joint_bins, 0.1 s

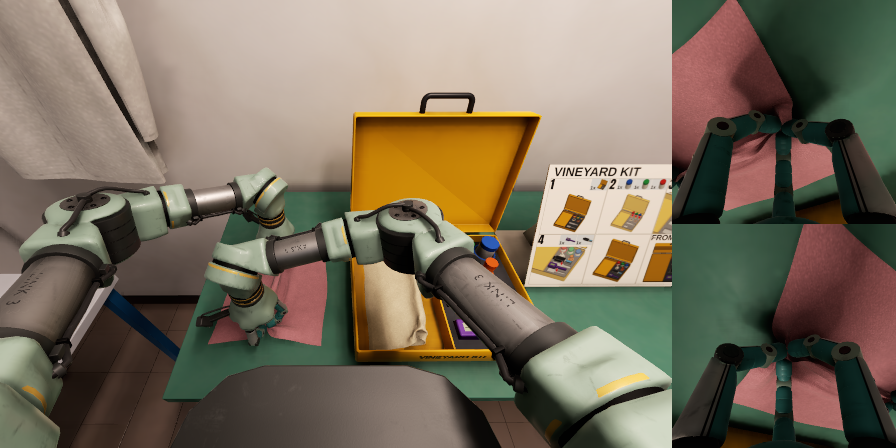R joints 75 -12 -103 84 -133 95 -105, 371 162 10, 1 0 -100, 100 -8 1, 5, tips 0 -4 139, 11 7 139, -12 7 139. L joints 77 25 -97 77 -126 90 23, 557 148 9, -1 0 -100, 100 -8 -1, 3, tips 0 5 139, 11 -6 138, -9 -6 139. Torso joints 402. Base. Head 0 46. Camera 108 3 618, 69 0 -72, 0 -100 0

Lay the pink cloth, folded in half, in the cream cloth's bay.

128 128 128 127 128 128 127 0 128 128 128 127 128 129 128 128 128 128 128 128 129 128 128 129 0 128 127 128 128 128 128 129 129 129 128 128 128 128 128 128
